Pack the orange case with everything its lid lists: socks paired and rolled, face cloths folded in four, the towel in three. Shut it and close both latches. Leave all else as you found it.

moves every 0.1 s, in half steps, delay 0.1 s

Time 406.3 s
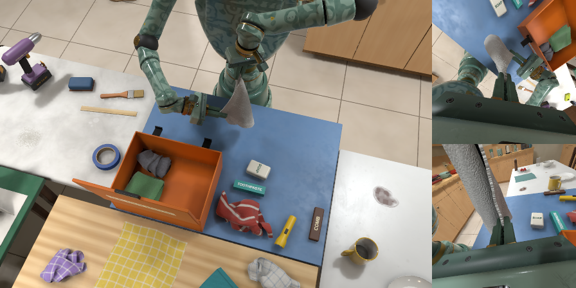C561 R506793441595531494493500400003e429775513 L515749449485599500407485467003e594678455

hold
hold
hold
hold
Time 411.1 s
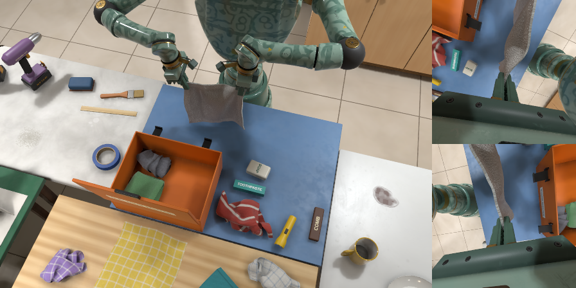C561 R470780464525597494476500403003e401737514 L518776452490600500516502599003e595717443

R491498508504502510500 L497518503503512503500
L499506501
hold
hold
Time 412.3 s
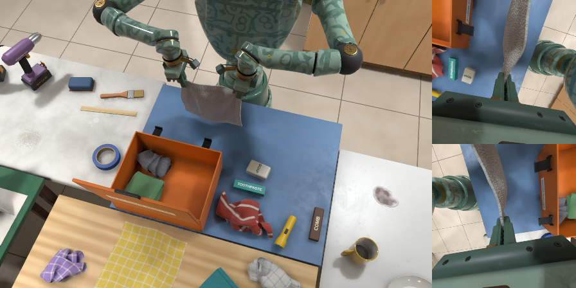C561 R468780466517599496474500403003e402734512 L517780453488599503526500597003e595721443

hold
hold
hold
hold
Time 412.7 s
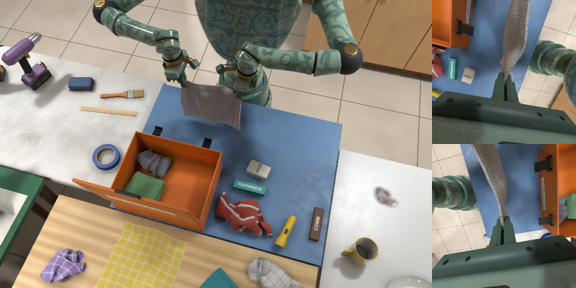C561 R468780466517599496474500403003e402734512 L517780453488599503526500597003e595721443

hold
hold
hold
hold
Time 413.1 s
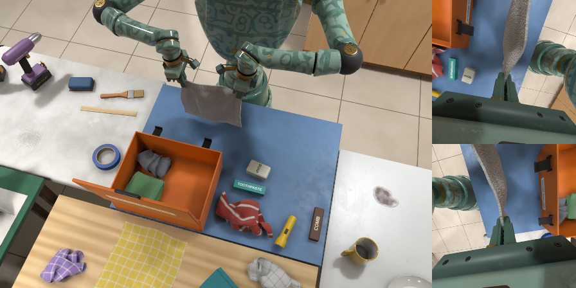C561 R468780466517599496474500403003e402734512 L517780453488599503526500597003e595721443

hold
hold
hold
hold
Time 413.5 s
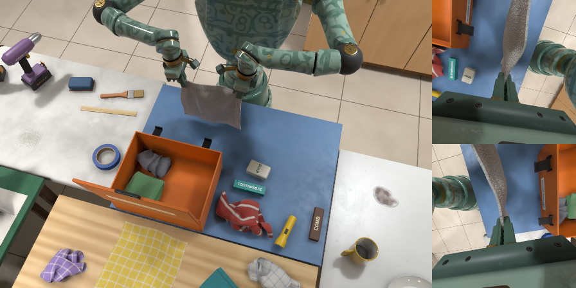C561 R468780466517599496474500403003e402734512 L517780453488599503526500597003e595721443

hold
R497508491496500501500 L496508490497500503500
R495518480491500503500 L495518480493500504500
R494522476490500501500 L495520474491500505500
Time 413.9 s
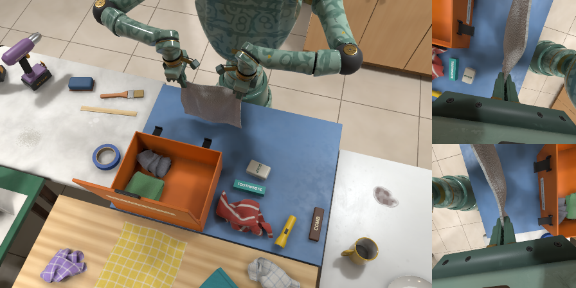C561 R467781465516599495474499403003e402735512 L517781452488599502526501597003e596722443

R494520479490502501500 L495520477491500505500
R497522494489502502500 L499524496490500504500
R502524511487500504500 L504524513487500504500
R505522520491500503500 L505520520490502504500
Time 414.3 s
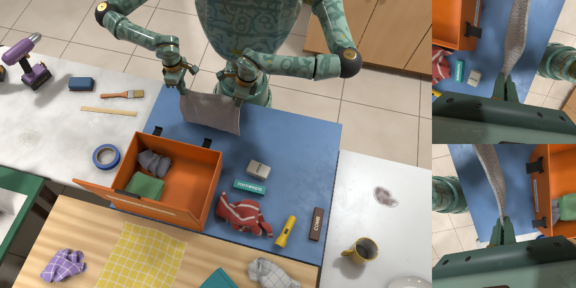C561 R466786461515598488474492404003e402739513 L516786448485599496525508596003e596726444

R506518521496500501500 L505518520
R505516520 L506518519497500500500
R505516520497500500500 L506516519
R505516520 L505516520
